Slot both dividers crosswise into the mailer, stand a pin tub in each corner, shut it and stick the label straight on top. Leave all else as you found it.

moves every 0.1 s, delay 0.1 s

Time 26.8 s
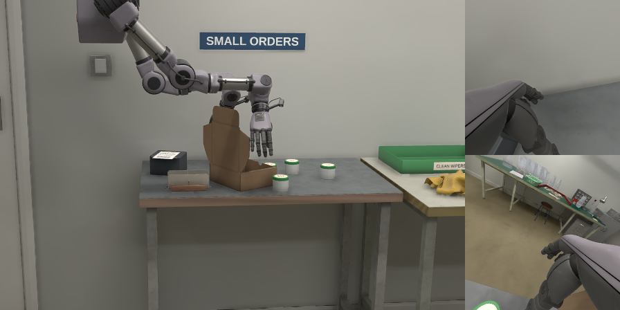C512 R534619824514599503493504400096t515488623i526605624m505606625r484606622l460602603e455551816 L495626929513599503554496416096t515512623i526395624m505394625r484394622l460398603e420569907

hold
Rt500503501i500497501m500496500r500496500l501497501
R500499500t500507501i499493501m500493500r501493500l501495503
R500498500t500510501i499490501m500490500r501490500l502493504
R500498500t500511500i499489500m500489500r501490500l501494503
Rt500511500i499490500m500489500r501489500l501494503
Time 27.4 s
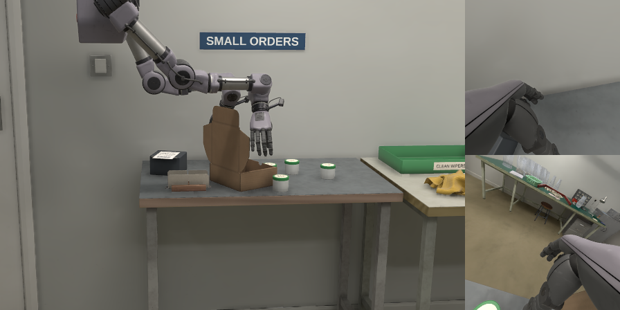C512 R534619824514599503493504400086t515496624i525596626m505598625r485598622l462596606e454552816 L495626929513599503554496416096t515512623i526395624m505394625r484394622l460398603e420569907

Rt500511500i499490500m500489500r501489500l501494502
Rt500511500i499490500m500489500r501489500l501493502
Rt500511500i499490500m500489500r501489500l502491501
Rt500512500i499489500m500488500r501489500l502490500
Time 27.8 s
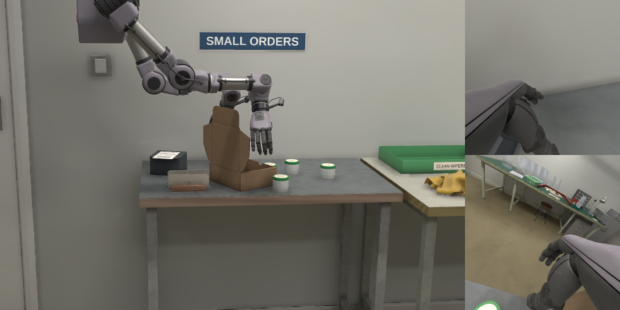C512 R534619824514599503493504400060t515509624i524584626m505584625r486584622l463588609e454552816 L495626929513599503554496416096t515512623i526395624m505394625r484394622l460398603e420569907

Rt500510500i499489500m500489500r501489500l502490500
R501500499t500505500i500497500m500498500r500495500l502492500
R504501496498498498500t500497500i500498500m500499500r500499500l500498500
R507503493497496497500t500499500i500498500m500498500r500498500l500498500
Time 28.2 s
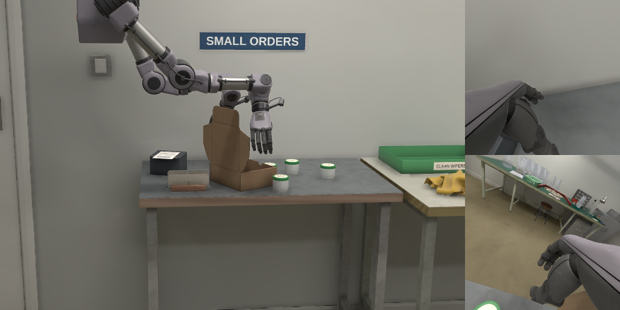C512 R534619823514599503494504400040t515520624i523574626m505575625r487573622l466576609e455551816 L495626929513599503554496416096t515512623i526395624m505394625r484394622l460398603e420569907

R509505490496494496500t500503500r500498500l501497500
R513505486494492494500t501516497i499491498m500496499
R515506485492490493500t500501500i500499500m500499500l500499500
R516506484491488493500t499500500i500501500l500499500
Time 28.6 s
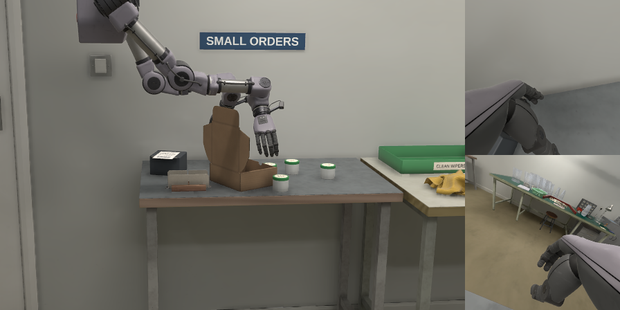C512 R540621818521598497504496400029t516526623i522568625m505571625r487572622l467573609e454552815 L495626929513599503554495416096t515512623i526395624m505394625r484394622l460398603e420569907

R519506482490485492500t499495501
R521506482488482492500
R521506483486479492500
R521506485485476492500
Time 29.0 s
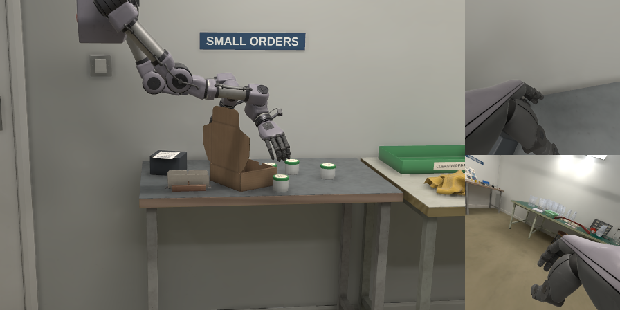C512 R549623810534593488527478406035t515522624i523571625m505572625r487572622l467572609e453554813 L495626929513599503554495416096t515512623i526395624m505394625r484394622l460398603e420569907

R519506489485474493500
R517507494483472495500
R513510499482470496500
R509514502482467498500
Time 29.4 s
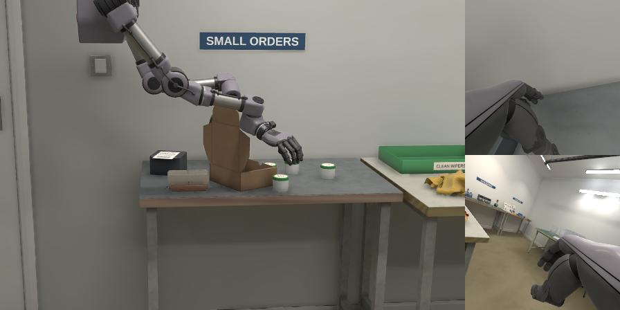C512 R557626806548586482558454432035t515522624i523571625m505572625r487572622l467572609e450558809 L495626929513599503554495416096t515512623i526395624m505394625r484394622l460398603e420569907

R502519497485467499500
R491528488490469501500
R477537481491470503500
R474530482489468503500
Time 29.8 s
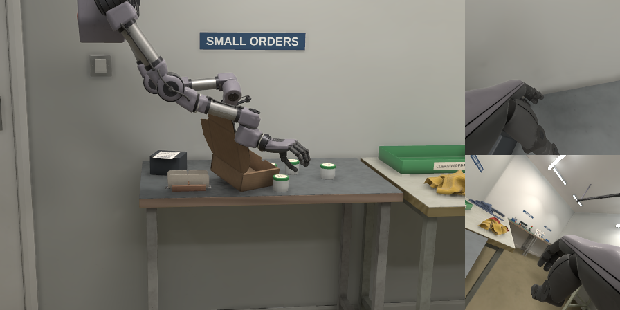C512 R558634801555583489579444474035t515522624i523571625m505572625r487572622l467572609e445562800 L495627928513599502554495416096t515512623i526395624m505394625r484394622l460398603e420568907

R507490504500500498500 L500498506 B500500500
hold
hold
hold
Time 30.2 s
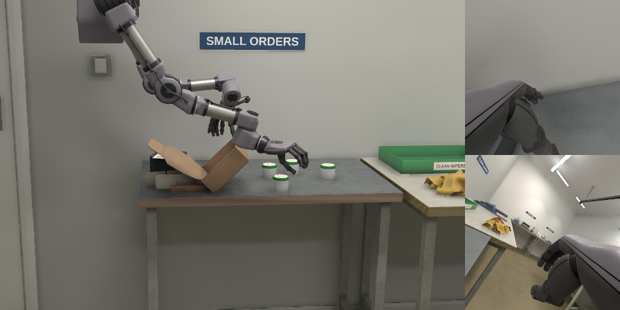C512 R560631802556582489578443474035t515522624i523571625m505572625r487572622l467572609e445562799 L495627929513599503554495416096t515512623i526395624m505394625r484394622l460398603e420569907

hold
hold
L500500500
hold
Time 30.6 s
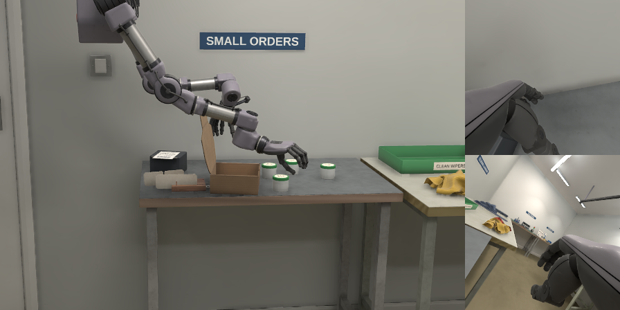C512 R560631802556582489578443474035t515522624i523571625m505572625r487572622l467572609e445562799 L495627929513599503554495416096t515512623i526395624m505394625r484394622l460398603e420568907

hold
R499501495499500500500
R497502488498500500500
R493504477497501499500
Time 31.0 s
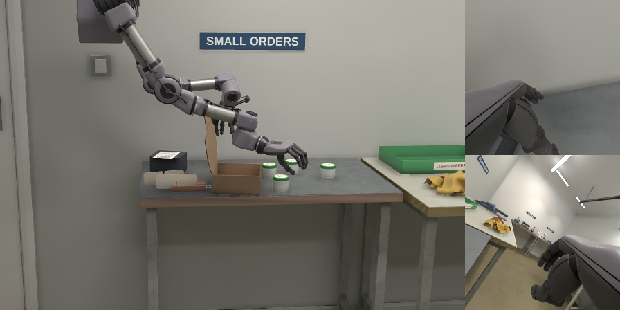C512 R560632801556582488578443475035t515522624i523571625m505572625r487572622l467572609e445562799 L495626929513599503554496416096t515512623i526395624m505394625r484394622l460398603e420568907

R489506467495502499500
R486506458493502499500
R485505453492502499500
R483504450491502499500
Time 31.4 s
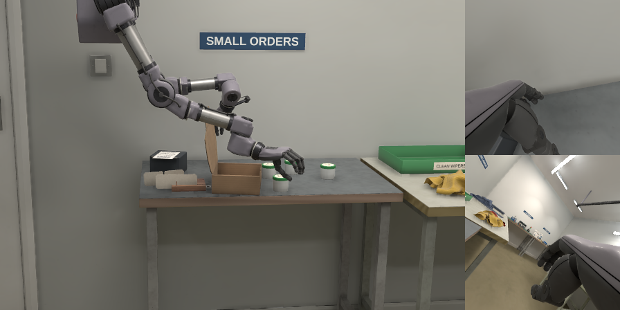C512 R554634782557579479576439478035t515522624i523571625m505572625r487572622l467572609e438566790 L495626929513599503554495416096t515512623i526395624m505394625r484394622l460398603e420568907

R481502451491502499500
R480499451491502499500
R480497452490501499500
R479495452490500499500
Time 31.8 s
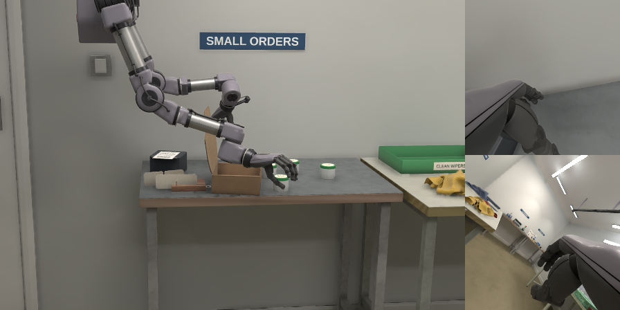C512 R547634763557575468575436484035t515522624i523571625m505572625r487572622l467572609e432568782 L495626929513599503554495416096t515512623i526395624m505394625r484394622l460398603e420568907

R479493454490500499500
R481492460491500499500
R484492467491499500500
R486492473492499500500
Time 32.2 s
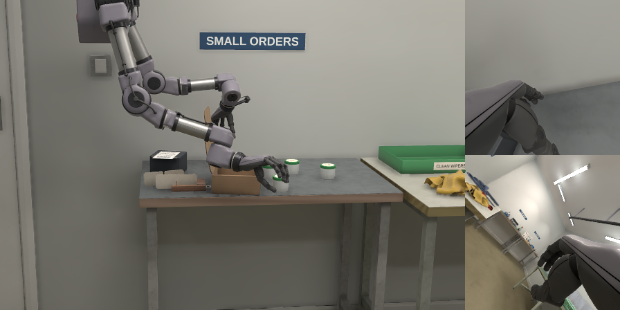C512 R538631743558569458575434494035t515522624i523571625m505572625r487572622l467572609e423569771 L495627929513599503554495416096t515512623i526395624m505394625r484394622l460398603e420568907

R488492476494499499500
R491493483495499499500
R494495489496499500500
R497498494
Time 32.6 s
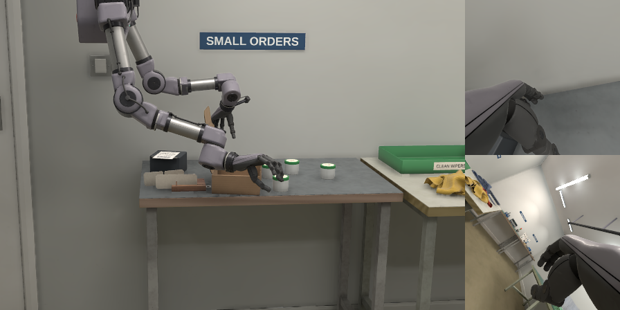C512 R533627733560565452574433502035t515522624i523571625m505572625r487572622l467572609e416569763 L495626929513599503554495416096t515512623i526395624m505394625r484394622l460398603e420568907

hold
hold
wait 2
R499500501500499500500
R498501503500496502500
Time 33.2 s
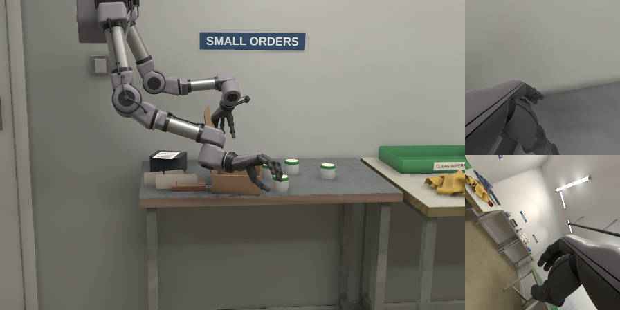C512 R533627733560564452574433503035t515522624i523571625m505572625r487572622l467572609e416569763 L495627929513599503554496416096t515512623i526395624m505394625r484394622l460398603e420568907

R495502506499491504500
R491502510498486505500
R485505515498481508500
R479506519498476511500
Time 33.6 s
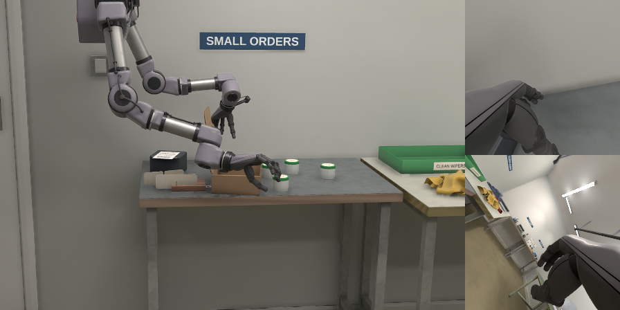C512 R531628736562567459577437514035t515522624i523571625m505572625r487572622l467572609e412568760 L495626929513599503554495416096t515512623i526395624m505394625r484394622l460398603e420568907

R472507523498473513500
R463508527497470515500
R452509531496468518500
R443508529496468520500
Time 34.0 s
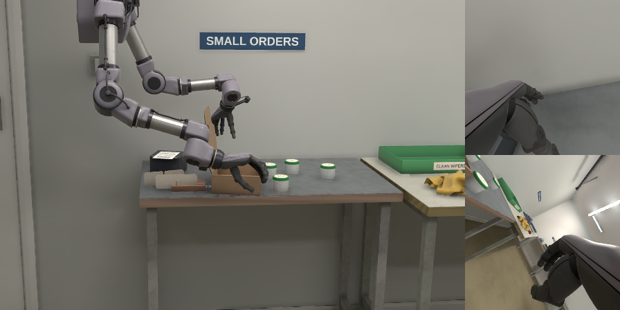C512 R518632747560578481575453547035t515522624i523571625m505572625r487572622l467572609e401565751 L495626929513599503554495416096t515512623i526395624m505394625r484394622l460398603e420568907

R434508528496466522500
R429506524496467522500
R428503519496469521500
R429501513496471521500
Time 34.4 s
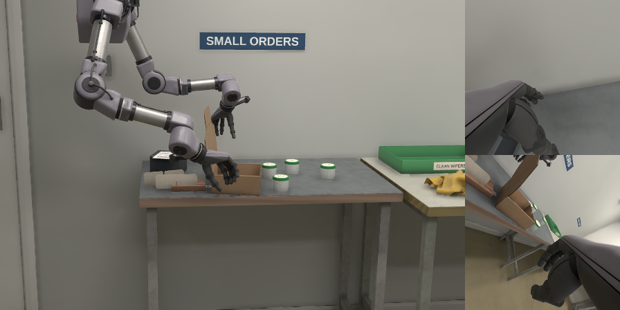C512 R490636759538592499554479582035t515522624i523571625m505572625r487572622l467572609e389557740 L495627929513599503554495416096t515512623i526395624m505394625r484394622l460398603e420568907

R435497508496474520500
R444495504496479517500
R454495501497483514500
R466495499498487511500
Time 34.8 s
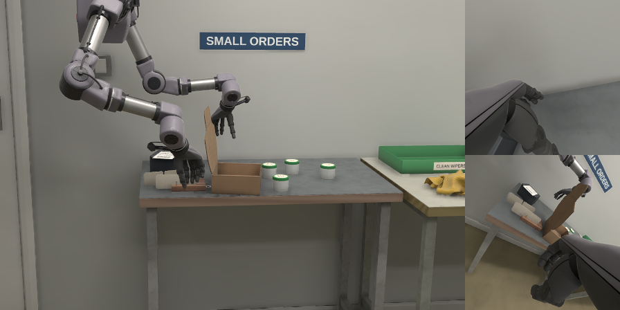C512 R461635763511599501522496597035t515522624i523571625m505572625r487572622l467572609e382549732 L495627929513599503554495416096t515512623i526395624m505394625r484394622l460398603e420568907

R481496499499492507500
R492499500
hold
R500500500
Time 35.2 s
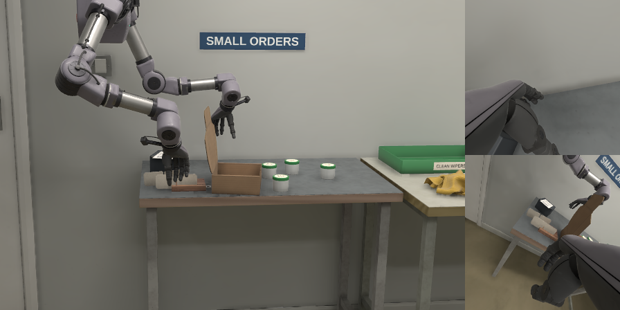C512 R450633763500600500509500600035t515522624i523571625m505572625r487572622l467572609e381546730 L495626929513599503554495416096t515512623i526395624m505394625r484394622l460398603e420568907

hold
hold
B500499503
B499496508
B498493514
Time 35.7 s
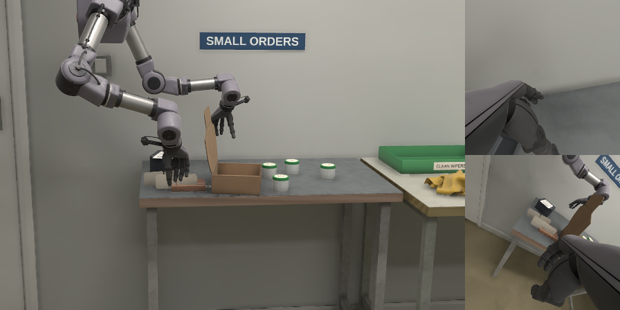C512 R451634763500600500509500600035t515522624i523571625m505572625r487572622l467572609e382546730 L494626930513599503554496416096t515512623i526395624m505394625r484394622l460398603e420568907

B497490520
B497487527
B496484533
B496481539
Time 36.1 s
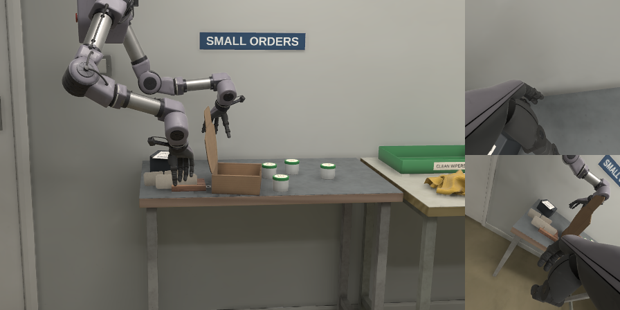C512 R456634763500600500502500600035t515522624i523571625m505572625r487572622l467572609e388546726 L487626932513599504560495420096t515512623i526395624m505394625r484394622l460398603e416568905

B495478544
B494476549
B494474553
B494471559
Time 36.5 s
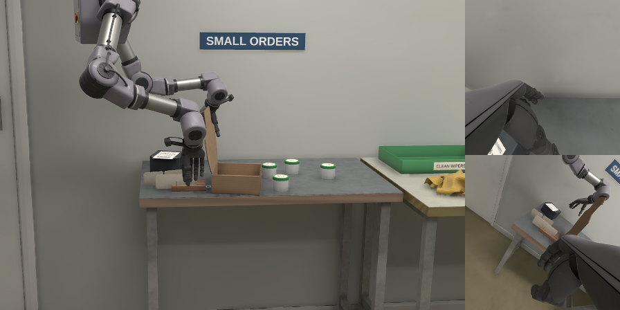C512 R465634764500600500488500599035t515522624i523571625m505572625r487572622l467572609e403546718 L473626935512599505570495429096t515512623i526395624m505394625r484394622l460398603e407568899

B494469563
B493467567
B493465571
B493463575
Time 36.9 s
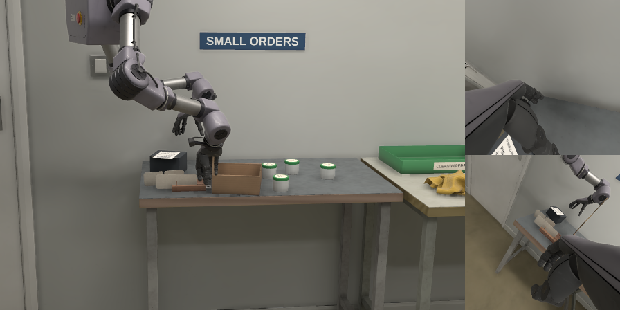C512 R479634767500600500468500595035t515522624i523571625m505572625r487572622l467572609e426546710 L453626937511599508583495445096t515512623i526395624m505394625r484394622l460398603e395568889

B493463576
B492461578
B492460581
B492459583
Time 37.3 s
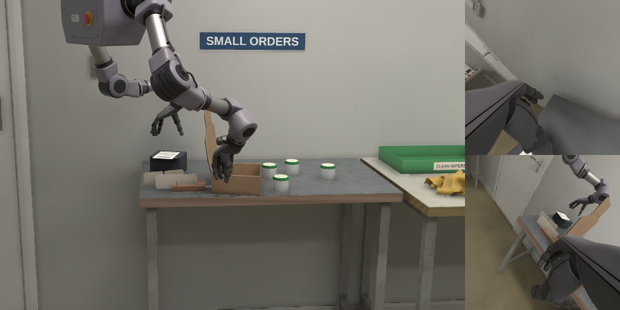C512 R495634775500600500447500585035t515522624i523571625m505572625r487572622l467572609e456546707 L429626934509599510594495466096t515512623i526395624m505394625r484394622l460398603e384568873

B492459583
B492458585
B492459584
B493459582
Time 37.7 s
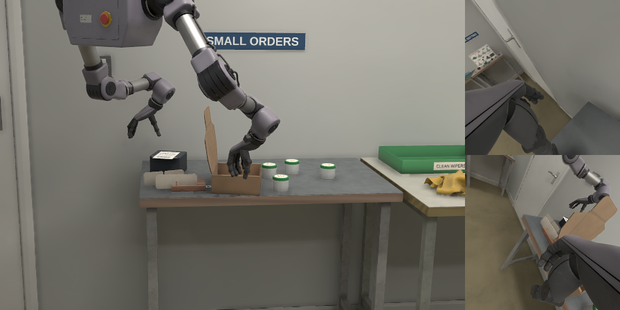C512 R509633787500600500427500568035t515522624i523571625m505572625r487572622l467572609e489546711 L405627923506599512599495491096t515512623i526395624m505394625r484394622l460398603e377568854

B493458584
B492459582
B492461580
B493462577
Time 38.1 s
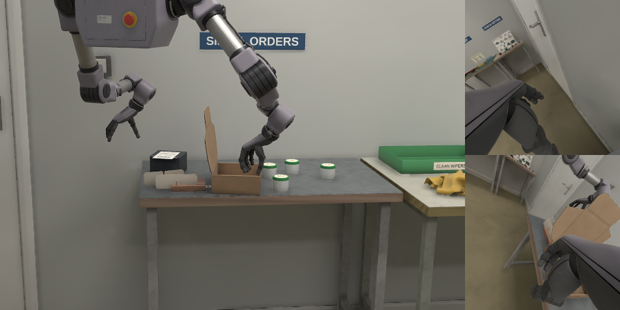C512 R520634802500600500412500548035t515522624i523571625m505572625r487572622l467572609e520546724 L384626908503599513599495516096t515512623i526395624m505394625r484394622l460398603e375568833

B493464573
B493465571
B493467569
B493468565
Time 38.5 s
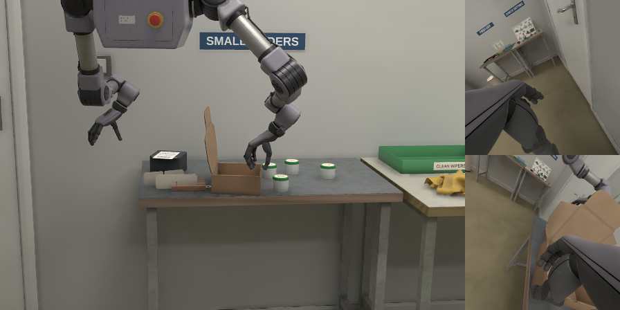C512 R525634817500600500404500527035t515522624i523571625m505572625r487572622l467572609e543546741 L370627890500599513592495538096t515512623i526395624m505394625r484394622l460398603e378568815

B494470560
B494472556
B495476550
B495478545
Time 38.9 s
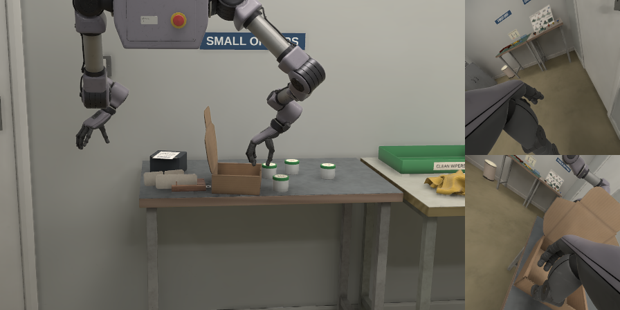C512 R528633830500600500400500509035t515522624i523571625m505572625r487572622l467572609e560546760 L361626874497599513584495554096t515512623i526395624m505394625r484394622l460398603e383569801

B495481540
B496483535
B497486529
B497489523
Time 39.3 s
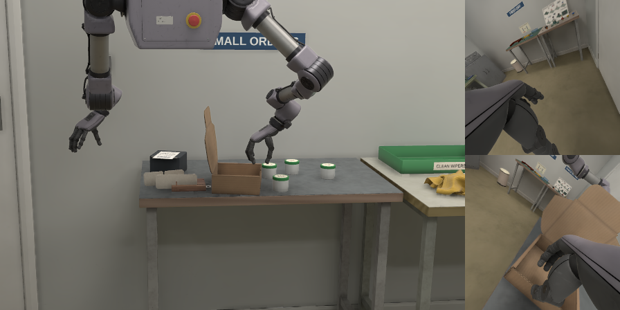C512 R528634839500600500400500497035t515522624i523571625m505572625r487572622l467572609e568546773 L357627863496599512577495564096t515512623i526395624m505394625r484394622l460398603e388568792

B498492517
B499495510
B499498504
hold
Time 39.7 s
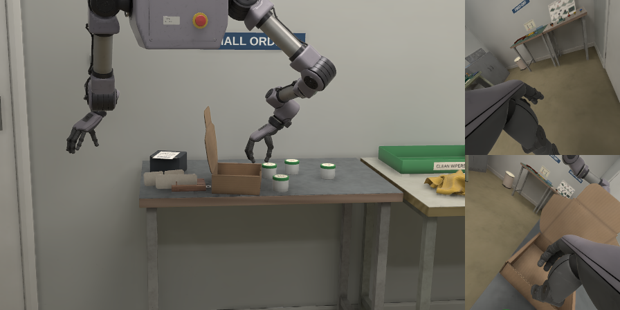C512 R527633842500600500400500492035t515522624i523571625m505572625r487572622l467572609e571546780 L356626858495599512574495567096t515512623i526395624m505394625r484394622l460398603e390568788

hold
hold
R500504499
R501510496500501500500
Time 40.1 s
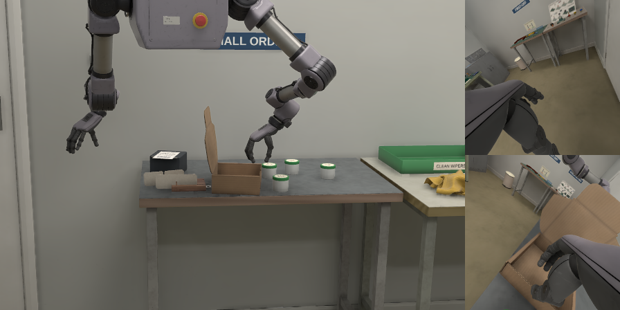C512 R527634842500600500400500492035t515522624i523571625m505572625r487572622l467572609e571546780 L356627858495599512574495567096t515512623i526395624m505394625r484394622l460398603e390568788

R501518494500502500500
R501523494500502500500
R500524495
R501523497
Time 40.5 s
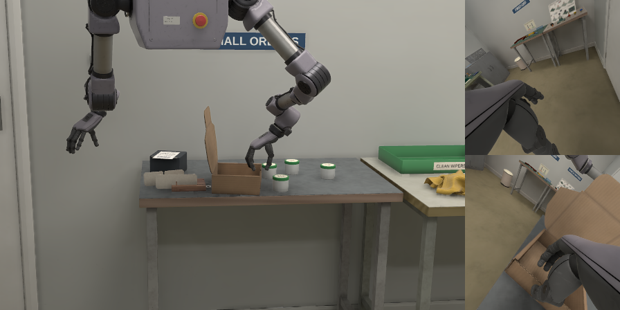C512 R528642840500600500400500495035t515522624i523571625m505572625r487572622l467572609e567550777 L356627858495599512574496567096t515512623i526395624m505394625r484394622l460398603e390568788

R500517499
R500512500
R500506500
R500502500
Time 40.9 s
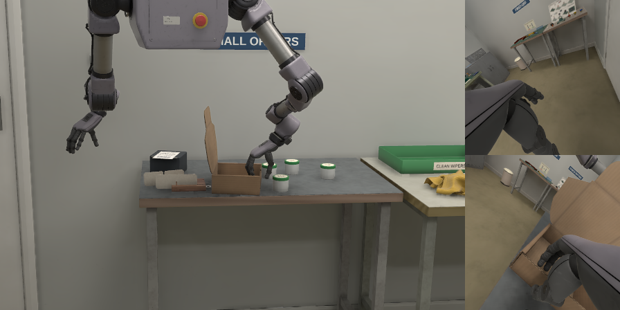C512 R528649839500600500400500495035t515522624i523571625m505572625r487572622l467572609e561556778 L356626858495599512574496567096t515512623i526395624m505394625r484394622l460398603e390568788

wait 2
Rt500501500i500498500m500498500r500498500l500498500
Rt500505500i500495500m500495500r500495500l501495500
Rm500495500r500495500
Ri499495500m500495500r500495500l501495500
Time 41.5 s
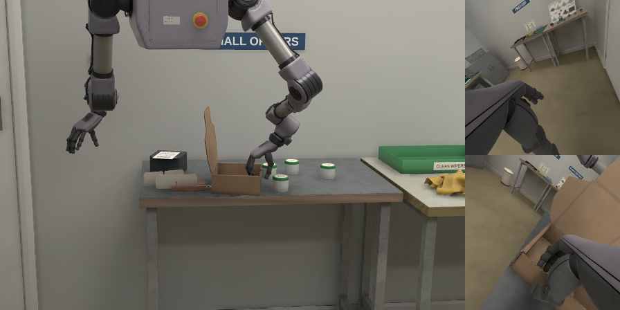C512 R528649839500600500400500495030t515524624i522569625m505569625r487569622l467569609e560556778 L356627858495599512574495567096t515512623i526395624m505394625r484394622l460398603e390568788

Rt500504500i499495500m500495500r500495500l501495500
Ri499495500m500495500r500495500l501495500
Rt500504500i499494500m500495500r500495500l501495500
Rt500504500i499494500m500495500r500495500l501494500
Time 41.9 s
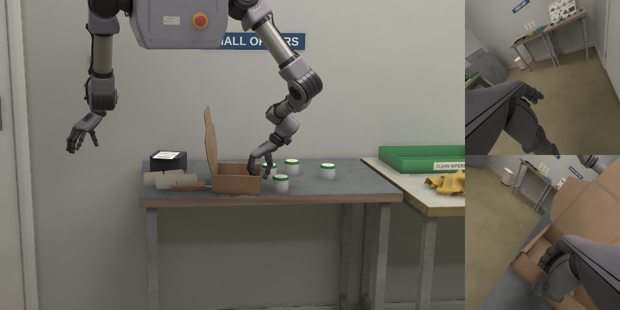C512 R528649839500600500400500495019t515529624i522563626m505563625r488563622l469563609e560556778 L356627858495599512574496567096t515512623i526395624m505394625r484394622l460398603e390568788

Rt500504500i499494500m500495500r500495500l501494500
Rt500504500i499494500m500495500r500494500l501494500
Rt500504500i499494500m500495500r501494500l501494500
Rt500504500i499494499m500495499r501494500l501495500
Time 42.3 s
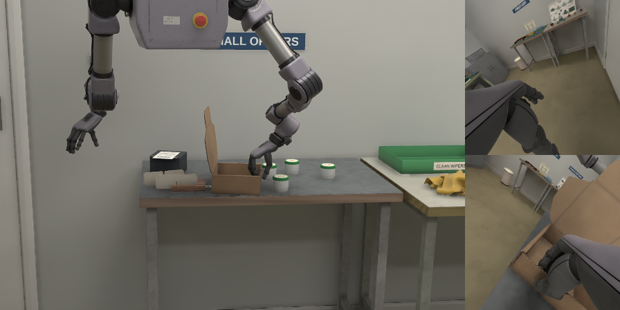C512 R528649839500600500400500495008t515533624i521556626m505557626r488556622l470556610e560556778 L356627858495599512574496567096t515512623i526395624m505394625r484394622l460398603e390568788

Rt500504500m500495500
Rt500504500i500498499m500496500
Rt501505499i500497499m500500499r500496500l501497500
Rt502513495i499492497m500499498r500496500l501496500
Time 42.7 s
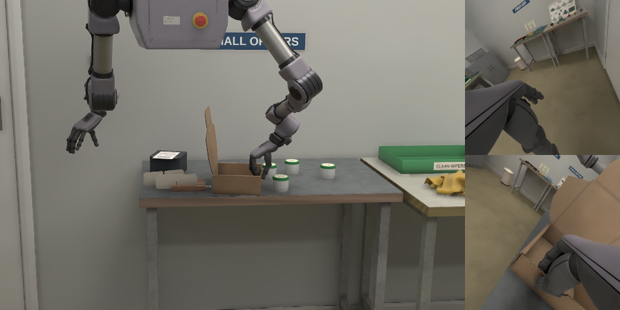C512 R528649839500600500400500495001t515536625i521552625m505551626r489551622l471552610e560556778 L356627858495599512574495567096t515512623i526395624m505394625r484394622l460398603e390568788

Rt502520491i499487495m500497497
Rt502520491i499486494m500496498r500496498
Rt502520492i499486494m500495498r500495498
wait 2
Rm500497499
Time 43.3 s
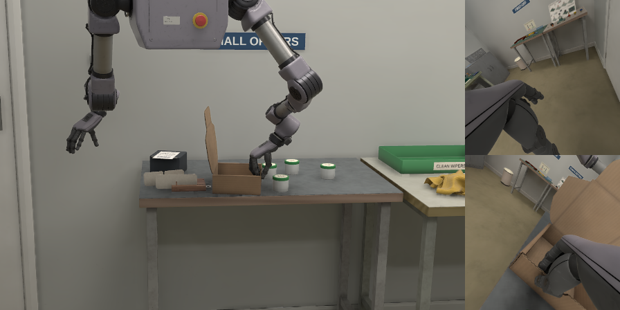C512 R528649839500600500400500495000t515538624i521551625m505551624r489548622l472548610e560556778 L356627858495599512574496567096t515512623i526395624m505394625r484394622l460398603e390568788

R500500501
R501500505500498500500
R503500512500495500500
R505499521500491500500
R506499528500488500500
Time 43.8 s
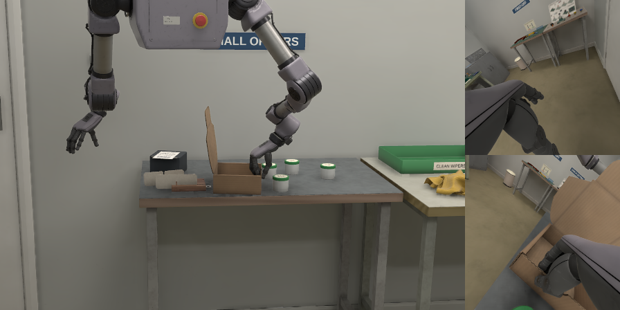C512 R528649841500600500400500491000t515538624i521551625m505551624r489548622l472548610e560557780 L356627858495599512574496567096t515512623i526395624m505394625r484394622l460398603e390568788

R505500532500488500500
R504500533500488499500
R503500533500489499500
R502500533500490500500
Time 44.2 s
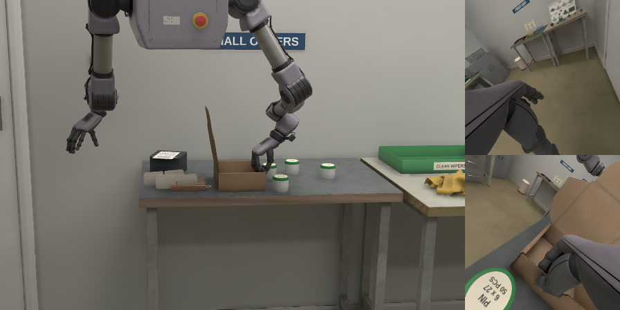C512 R531649855500600500404500473000t515538624i521551625m505551624r489548622l472548610e553562795 L356626858495599512574496567096t515512623i526395624m505394625r484394622l460398603e390568788

R500500533500492500500
R498500533500494499500
R496499532500496499500
R494499532500499500500
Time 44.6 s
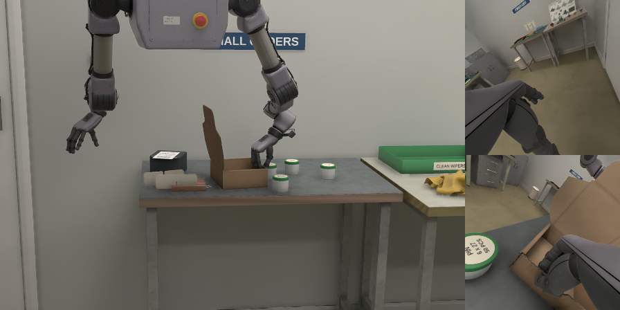C512 R531649869500600500408500461000t515538624i521551625m505551624r489548622l472548610e543564812 L356626858495599512574496567096t515512623i526395624m505394625r484394622l460398603e390568788

R492500529500505500500
R489500524500510499500
R489500516500512499500r500495497
R489500510501513500500
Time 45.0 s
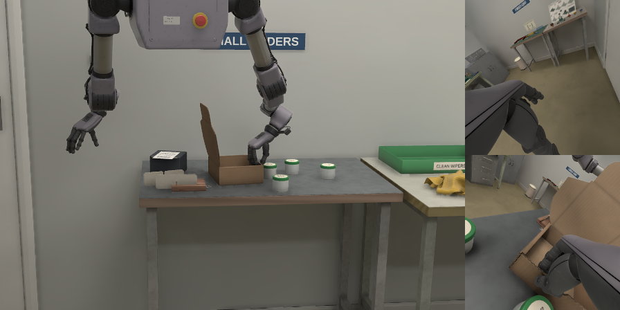C512 R527649882500600499406499467000t515538624i521551625m505551624r489548622l472548610e535561826 L356626858495599512574496567096t515512623i526395624m505394625r484394622l460398603e390568788

R487500505501515500500
R485501501500517500500
R483501499500518500500
R484500498501518500500
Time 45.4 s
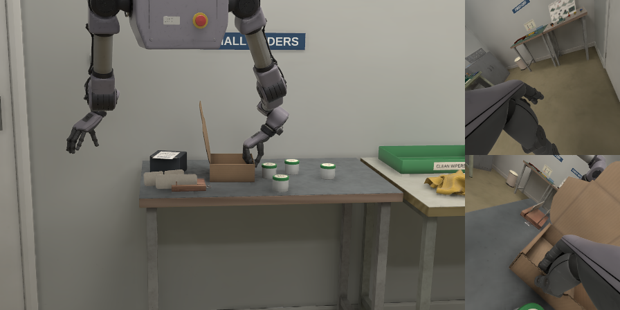C512 R522649885500600500401500489000t515538624i521551625m505551624r489548622l472548610e536563821 L356627858495599512574495567096t515512623i526395624m505394625r484394622l460398603e390568788

R484500496501518500500
R484500495500518500500
R483500495500518500500
R483500494500518500500
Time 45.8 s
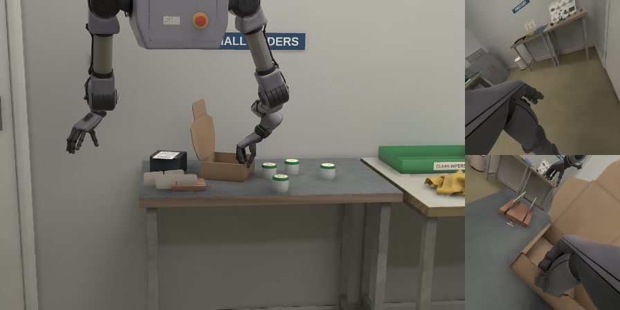C512 R514649883500600500401500517000t515538624i521551625m505551624r489548622l472548610e537567810 L356627858495599512574496567096t515512623i526395624m505394625r484394622l460398603e390568788

R484500494501518500500
R484500494501518500500
R483500494500518500500
R483500495500518500500
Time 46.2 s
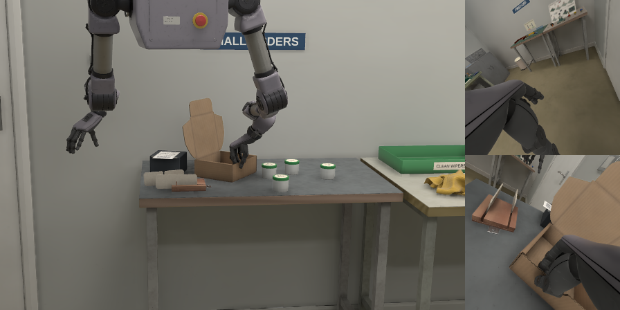C512 R507649881500600500410500543000t515538624i521551625m505551624r489548622l472548610e534570799 L356627858495599512574496567096t515512623i526395624m505394625r484394622l460398603e390568788

R484501495500518500500
R484500495500519500500
R485500496501518500500
R485500496501518500500
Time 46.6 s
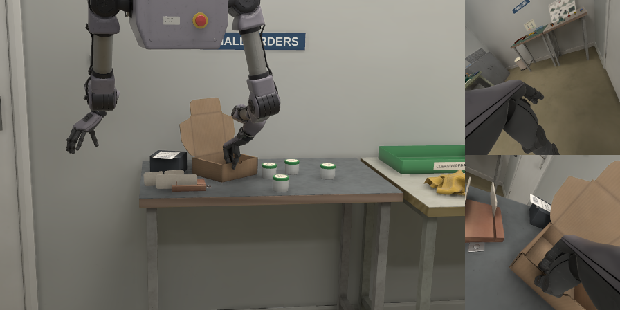C512 R500649878500600499425500566000t515538624i521551625m505551624r489548622l472548610e527573789 L356627858495599512574496567096t515512623i526395624m505394625r484394622l460398603e390568788

R486500497500518500500m500496498r500496498
R487500498500518500500
R488500498500518499500
R489501498500518499500
